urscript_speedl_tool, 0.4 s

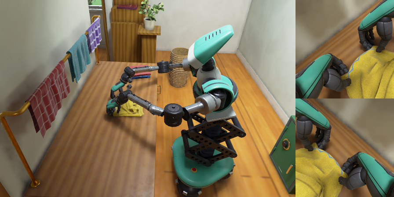R -197 914 1231, 5 99 -15, -96 1 -27, 16, tips 15 30 125, 21 61 126, 4 61 126, -12 61 122, -28 63 110. L -199 915 1100, 5 99 16, 96 0 -30, 17, tips 15 -29 125, 21 -61 126, 4 -61 125, -12 -61 122, -28 -63 109. Base. Camera 1737, 1 59 81, 100 -2 0

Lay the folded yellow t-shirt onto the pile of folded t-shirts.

speedl(in_tool([0.001, 0.009, -0.001, 0.00, 0.00, 0.00]), a=5) # right
rq_move(255) # right
set_thumb([-0.002, 0.016, -0.001]) # right
set_index([0.000, -0.017, -0.002]) # right
set_middle([0.000, -0.018, -0.001]) # right
set_ring([0.000, -0.019, 0.000]) # right
set_little([-0.001, -0.019, 0.000]) # right
speedl(in_tool([0.000, -0.009, -0.001, 0.00, 0.00, 0.00]), a=5) # left
rq_move(255) # left
set_thumb([0.002, -0.015, 0.000]) # left
set_index([0.000, 0.019, 0.001]) # left
set_middle([0.000, 0.017, 0.001]) # left
set_ring([0.000, 0.017, 0.001]) # left
set_little([0.002, 0.016, 0.000]) # left
set_base([0.000, 0.000, 0.000])
